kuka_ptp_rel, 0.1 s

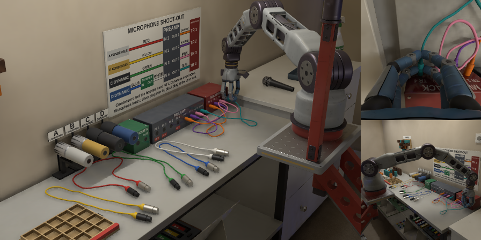R joints 36 72 56 1 56 -130, 778 -414 50, -6 6 -100, -6 100 6, 0, tips 19 -4 146, 18 6 147, -18 10 146, -18 -13 145. Torso joints 549. Base. Camera -307 1360 866, 56 -72 -41, -79 -62 0

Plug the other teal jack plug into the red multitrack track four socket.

SET_thumb({thumb_x 1.0, thumb_y -12.0, thumb_z 4.0})
SET_index({index_x 0.0, index_y 14.0, index_z 7.0})
SET_middle({middle_x 0.0, middle_y 12.0, middle_z 6.0})
SET_ring({ring_x 0.0, ring_y -10.0, ring_z 6.0})
